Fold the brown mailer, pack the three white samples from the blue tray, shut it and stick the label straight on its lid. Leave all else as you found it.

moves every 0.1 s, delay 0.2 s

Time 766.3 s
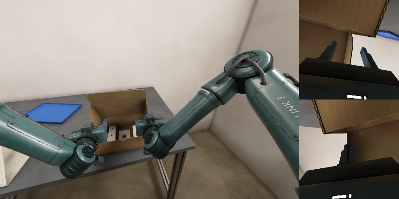C530 R496583353482527595402497483002e562520316 L442584341475526593404503474071e411510282 E489530

L498487477493507505500
L492484486491510506500e474476464
L488484493489512507500e460484454
L486484496488513507500e453494447
L486484497488514507500e455501444
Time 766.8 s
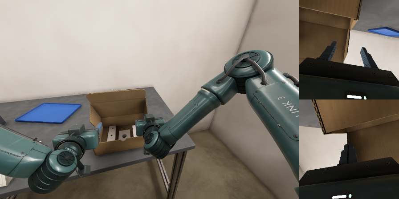C530 R496583353482527595402497482002e562520316 L440577331485536592401493486071e399502268 E489530

L486484497488514507500e462505445
L486484496488514508500e469507449
L486483496488513508500e477508456
L486483497488513507500e483507462
L488483499488514507500e491503472
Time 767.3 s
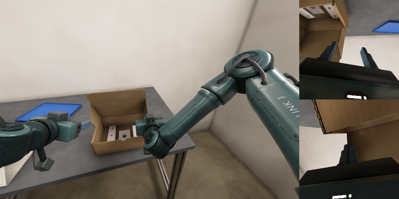C530 R496583353482527595402497483002e562520316 L433569329500554584403479513071e381504241 E489530

L491484501488514508500e498497482
L494484505488514508500e503493493
L495483508488513508500e505493502
L498482512488513508500e506494513
L502483515488514507500e507497522
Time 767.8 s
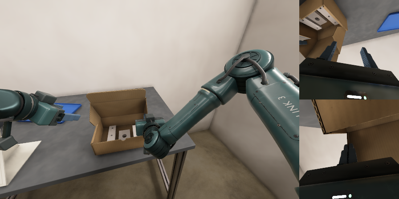C530 R496583353482527595402497483002e562520316 L428559331510571569413473541071e379503233 E489530

L505482519488514507500e508500529
L506482520488514507500e510503535
L506482521488514508500e513503537
L506482521488514508500
L507482521488513507500
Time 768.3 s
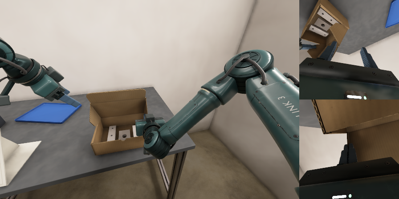C530 R496583353482527595402497483002e562520316 L430550341514586549429474566071e384503248 E489530

L508483520489513507500
L511487519489513507500
L516491517489513508500
L525497515489513508500
L532503512489513508500
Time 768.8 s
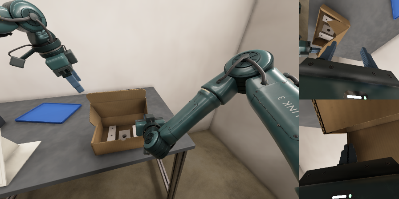C530 R496583353483527595402497483002e562520316 L434543350512595528448482584071e396501264 E489530

L538508510489513507500
L541510509488513507500
L538512503490511506500
L531513495493509505500
L519514486496505503500
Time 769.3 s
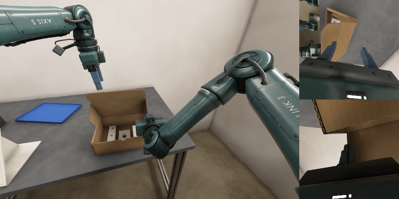C530 R496583353482527595402497483002e562520316 L454546355503600504473497596071e425504284 E489530

L510515480
L504518480e481492489
L504523481
L503528488
L502531494
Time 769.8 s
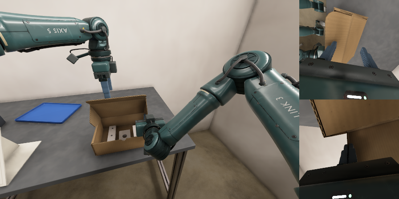C530 R496583353482525595402497482002e561520317 L460554347500600500478500598070e422502282 E489530

L499532503
L497530510
L497522509
R500500501 L498512505
hold
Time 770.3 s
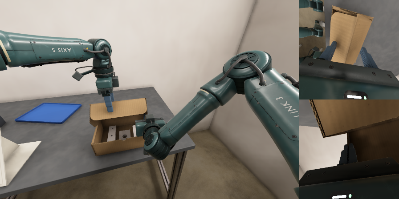C530 R496583353482525595402497482002e561520316 L460567347500600499478501598071e419506284 E489530

hold
L499503501505500502465
L500505500510500503500
L500505499513500503500
L500505499512500502500
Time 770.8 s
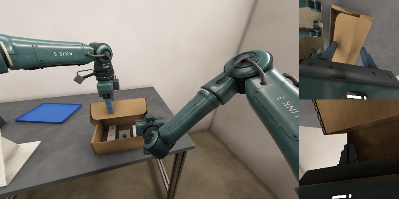C530 R496583354483527595401498483002e562520316 L460568347499600503478497598064e419507284 E489530

L500503499508500501500
hold
hold
hold
R500499501500500500534
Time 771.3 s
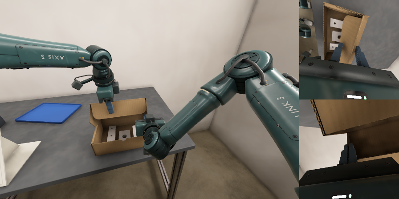C530 R496583353482526595402497482002e562520316 L460569347496598518479482596037e415503280 E489530

hold
hold
hold
hold
hold
hold
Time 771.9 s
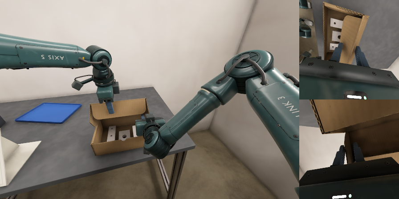C530 R496583354482526595402497482029e562520316 L460569347496598518479482596037e415503280 E489530

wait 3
R504499489500501499500
R509495468e498495499
R519492466499498495500
R530492484497493489500
R535493502496490486500e544469479 L501504498502500501500
